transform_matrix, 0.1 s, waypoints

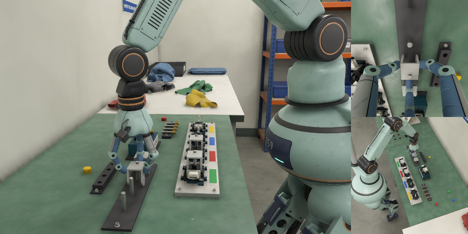R 468 84 52, -3 -6 -100, 71 -70 2, 43, tips 0 -29 147, 27 15 147, -25 15 147. Base. Camera 471 773 364, -14 -95 -27, -99 15 -2
matrix: 0.701 0.713 -0.026 0.468 0.710 -0.701 -0.059 0.084 -0.061 0.023 -0.998 0.052; gripper: 0.043; thumb: 0.000 -0.029 0.147; index: 0.027 0.015 0.147; middle: -0.025 0.015 0.147
base: 0.000 0.000 0.000

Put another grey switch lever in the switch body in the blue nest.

matrix: 0.701 0.713 -0.026 0.469 0.710 -0.701 -0.059 0.084 -0.061 0.023 -0.998 0.052; gripper: 0.027; thumb: 0.000 -0.017 0.143; index: 0.013 0.007 0.141; middle: -0.010 0.007 0.141
